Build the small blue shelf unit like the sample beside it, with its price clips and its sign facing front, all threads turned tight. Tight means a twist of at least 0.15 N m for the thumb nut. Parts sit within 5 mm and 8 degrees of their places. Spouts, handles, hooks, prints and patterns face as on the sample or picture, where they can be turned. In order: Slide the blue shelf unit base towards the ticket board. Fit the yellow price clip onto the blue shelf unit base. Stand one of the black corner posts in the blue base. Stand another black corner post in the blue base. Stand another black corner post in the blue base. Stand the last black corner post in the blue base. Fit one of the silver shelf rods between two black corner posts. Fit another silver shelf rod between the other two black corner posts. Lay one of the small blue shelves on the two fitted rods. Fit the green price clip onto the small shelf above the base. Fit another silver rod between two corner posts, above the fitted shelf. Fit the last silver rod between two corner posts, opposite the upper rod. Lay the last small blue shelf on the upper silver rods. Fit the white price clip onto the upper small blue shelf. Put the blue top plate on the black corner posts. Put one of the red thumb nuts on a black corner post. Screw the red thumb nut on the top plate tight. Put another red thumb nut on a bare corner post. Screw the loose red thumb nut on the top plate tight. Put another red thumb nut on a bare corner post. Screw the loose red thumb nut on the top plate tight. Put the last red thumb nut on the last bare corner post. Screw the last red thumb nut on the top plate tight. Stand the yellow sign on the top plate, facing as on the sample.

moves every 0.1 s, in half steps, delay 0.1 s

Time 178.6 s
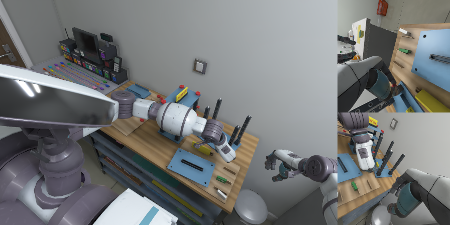C542 R628674353500600500504500600033t522531654i533584655m509584654e606604216 L589698396525575562433467567000t522457653i524428655m509444578e455643420

L510498511
L512498511
L512500509
L510500509
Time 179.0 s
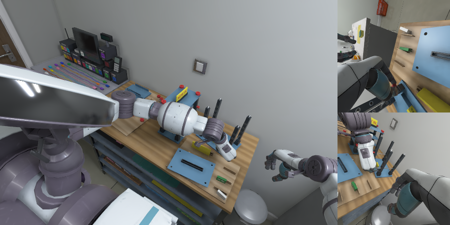C542 R628674353500600500504500600033t522531654i533584655m509584654e606604216 L590698398525575561434467567000t522457653i524428655m509444578e456642420

L510498509
hold
hold
hold
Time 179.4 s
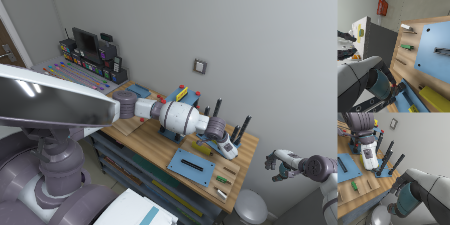C542 R628674353500600500504500600033t522531654i533584655m509584654e606604216 L592698400525575561434467567000t522457653i524428655m509444578e457642420

hold
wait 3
L493500494
L486500488
L485500486e492496506
